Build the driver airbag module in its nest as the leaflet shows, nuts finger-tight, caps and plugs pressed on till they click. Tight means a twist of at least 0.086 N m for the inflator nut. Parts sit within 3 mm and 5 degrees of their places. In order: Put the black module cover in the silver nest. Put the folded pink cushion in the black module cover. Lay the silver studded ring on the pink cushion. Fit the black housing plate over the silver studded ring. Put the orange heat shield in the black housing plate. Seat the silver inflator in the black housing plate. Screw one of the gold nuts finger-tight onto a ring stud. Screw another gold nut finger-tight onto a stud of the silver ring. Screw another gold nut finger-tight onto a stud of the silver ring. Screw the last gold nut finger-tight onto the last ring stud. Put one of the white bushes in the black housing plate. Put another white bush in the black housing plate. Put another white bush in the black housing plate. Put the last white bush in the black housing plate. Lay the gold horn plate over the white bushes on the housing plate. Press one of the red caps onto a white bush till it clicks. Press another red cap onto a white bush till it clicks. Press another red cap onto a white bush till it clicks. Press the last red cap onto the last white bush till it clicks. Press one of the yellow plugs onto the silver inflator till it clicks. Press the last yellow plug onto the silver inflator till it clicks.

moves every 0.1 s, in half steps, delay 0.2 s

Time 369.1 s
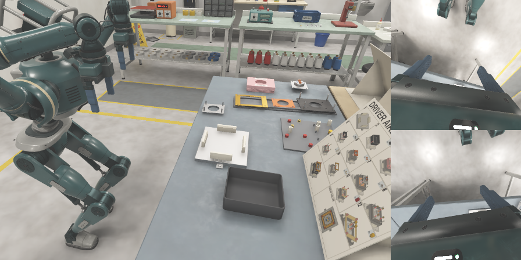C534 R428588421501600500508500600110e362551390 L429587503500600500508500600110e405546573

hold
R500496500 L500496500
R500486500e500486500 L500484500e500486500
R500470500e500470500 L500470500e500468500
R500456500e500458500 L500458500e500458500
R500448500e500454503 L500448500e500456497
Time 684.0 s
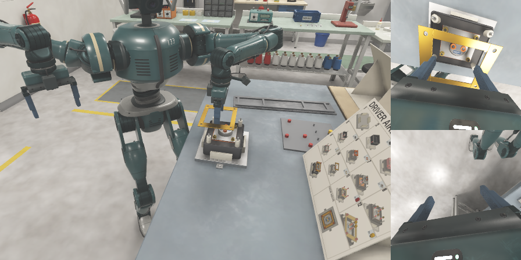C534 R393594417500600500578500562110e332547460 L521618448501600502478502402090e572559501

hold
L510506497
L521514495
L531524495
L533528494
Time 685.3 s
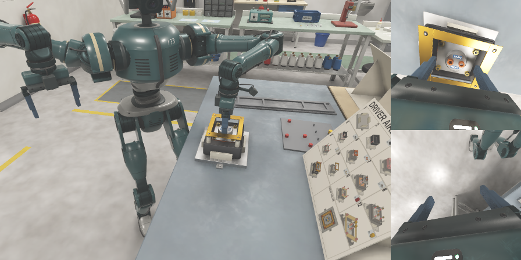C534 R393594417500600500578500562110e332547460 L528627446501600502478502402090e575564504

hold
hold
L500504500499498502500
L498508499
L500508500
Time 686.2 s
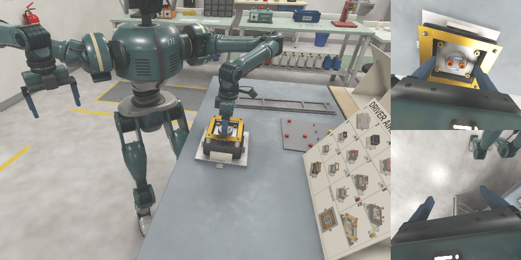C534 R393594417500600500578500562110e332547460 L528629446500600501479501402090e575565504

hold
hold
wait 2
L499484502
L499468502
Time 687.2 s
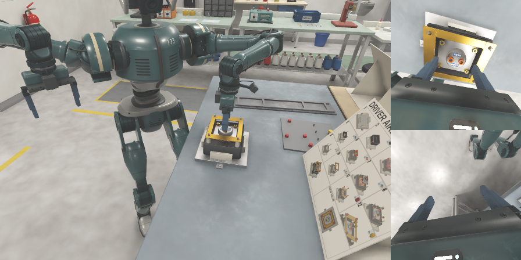C534 R393594417500600500578500562110e332547460 L528623446500600501479501402080e575563504

hold
L500500500
L503500500500500500460
L518500503500502500460
L540502509500502500460
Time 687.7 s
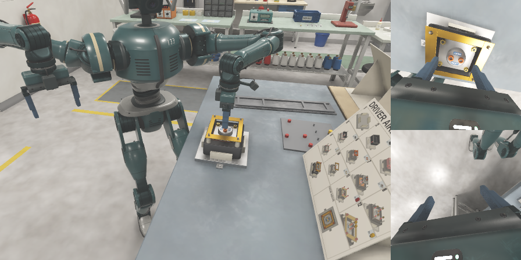C534 R393594417500600500578500562110e332547460 L528622446500600501479501402080e575562505

L575502516500502500461e518504551
L606504520500504500500e521504571
L623504523500506500500
L626504525500506500500
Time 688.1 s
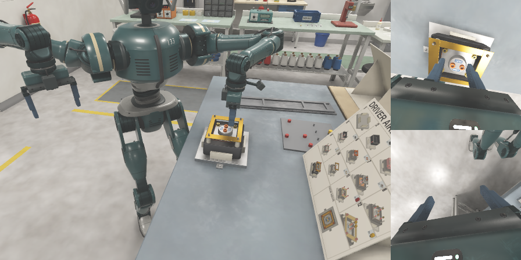C534 R393594417500600500578500562110e332547460 L536622448500600501478502403047e577563511

L629502525498506499500
L629504525498506499500
L629504525
L628504526500504500500
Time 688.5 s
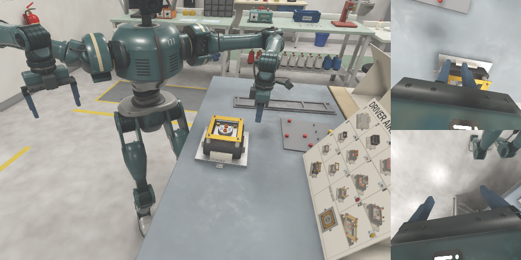C534 R393594417500600500578500562110e332547460 L562623453500600501473501404026e580565525

L628504526500506500500e501502520
L625504524498506499500e501500506
L613506520498506499500e501500496
L596512516
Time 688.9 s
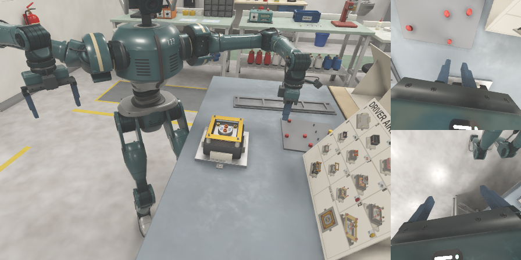C534 R393594417500600500578500562110e332547460 L590624458499600501470500405026e581567533

L571532510500504497500
L549556507
L525576503
L508582499
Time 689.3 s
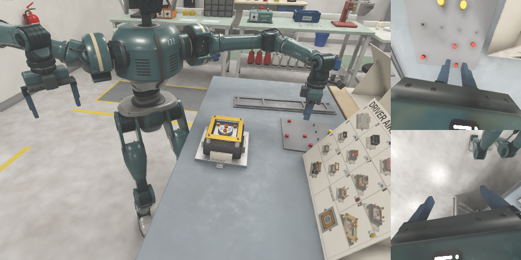C534 R393594417500600500578500562110e332547460 L610627462499600500467500406026e581568531

L500572497
L498556499
L498540499
L500528500
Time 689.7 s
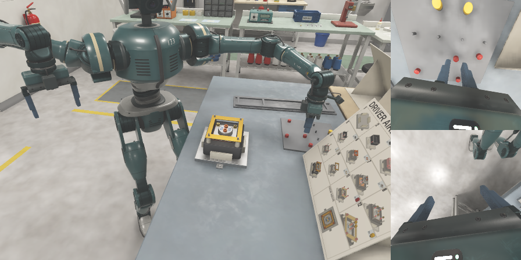C534 R393594417500600500578500562110e332547460 L613642463500600500466500406026e581574529

L500514500
hold
hold
L500500500
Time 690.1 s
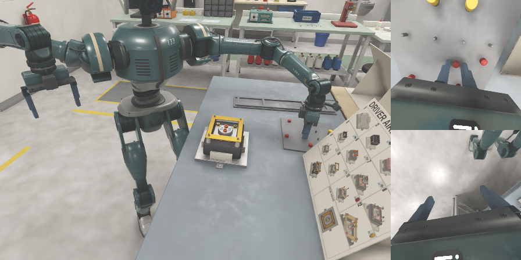C534 R393594417500600500578500562110e332547460 L613649463500600500466500406026e581576528

hold
hold
L500500500500500500474
hold
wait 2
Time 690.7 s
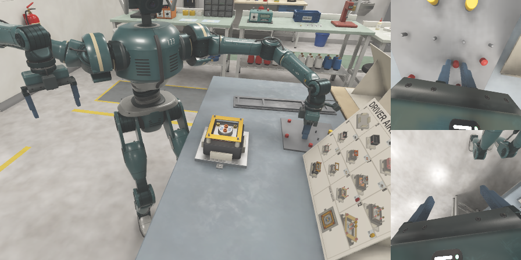C534 R393594417500600500578500562110e332547460 L613649463500600500466500406019e581576528

hold
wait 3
L500482500
L497462500
L490442500
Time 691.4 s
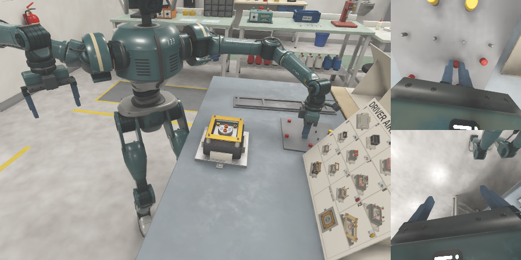C534 R393594417500600500578500562110e332547460 L613649463500600500466500406014e581576528

L477432501500504500500
L450440502500506500500
L422458504502510501500
L399470505502512501500e498482535
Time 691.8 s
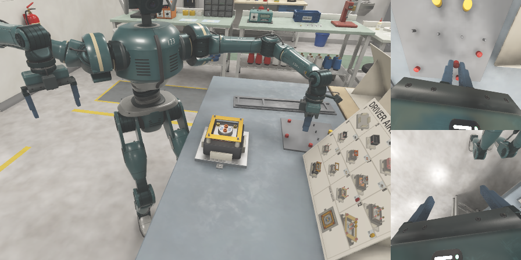C534 R393594417500600500578500562110e332547460 L611638463501600500466500406014e581572531

L384472505502514501500
L372472505500516500500
L372472505499516502500
L372472505500514503500
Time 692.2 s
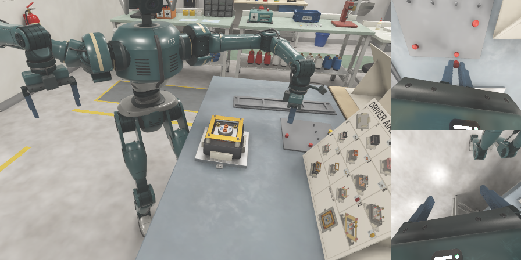C534 R393594417500600500578500562110e332547460 L592630463501600500458500409014e581569538

L372474505502514501500
L373474504502516501500
L371472503500516503500e501480464
L370472504500516503500e496474446
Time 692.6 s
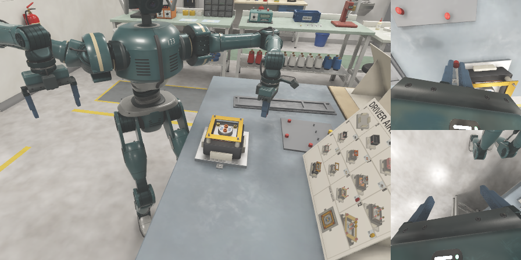C534 R393594417500600500578500562110e332547460 L565624464501600500448500414014e581568538

L372474505502516501500e494472435
L380476504502514501500
L393480503500512503500
L413498502499510502500
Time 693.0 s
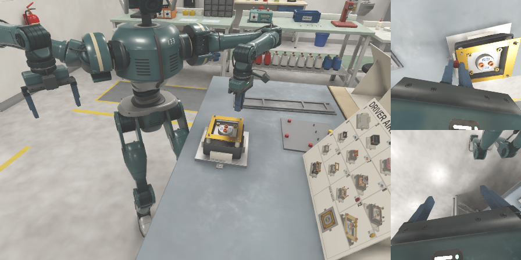C534 R393594417500600500578500562110e332547460 L539619465501600500439500421014e580563528

L436518501499508502500
L464530499
L486528500502502501500
L497518500
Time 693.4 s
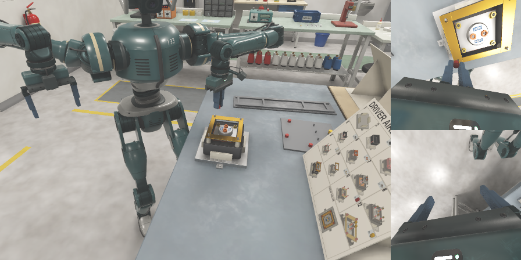C534 R393594417500600500578500562110e332547460 L520618466500600500433500426014e578560515

hold
hold
L500500500
hold
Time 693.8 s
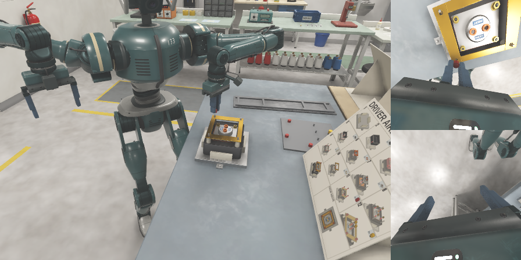C534 R393594417500600500578500562110e332547460 L519622466500600500433500426014e577562513

hold
L500508500
L498514499
L498516499
L500514500
L500514500
L500514500
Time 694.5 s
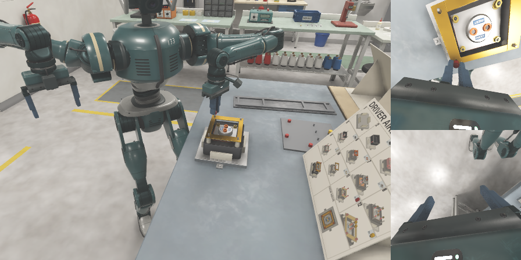C534 R393594417500600500578500562110e332547460 L518624466500600500433500426014e577563512

L500512500
L500508500
hold
hold
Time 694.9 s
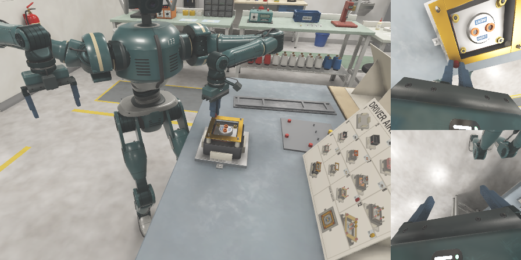C534 R393594417500600500578500562110e332547460 L518627466500600500433500426014e577564512

L500510500
L500514500
L500516500
L501518498
hold
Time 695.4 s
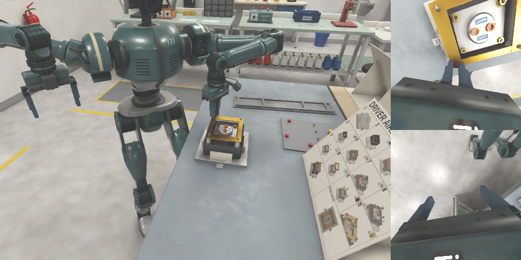C534 R393594417500600500578500562110e332547460 L518627466500600500433500426014e577565512

hold
L501510498
L501504498e498494499
L498498499
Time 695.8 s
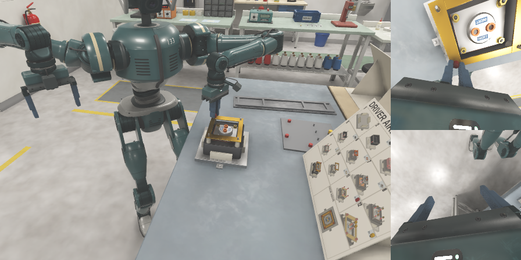C534 R393594417500600500578500562110e332547460 L518627466500600500433500426014e577565512

L497494498
hold
hold
L500496500
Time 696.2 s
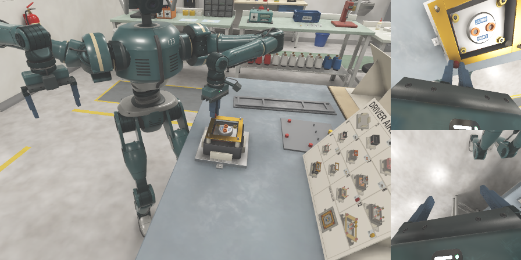C534 R393594417500600500578500562110e332547460 L518627466500600500433500426014e577564512

hold
L500496500500500500510
hold
hold
hold
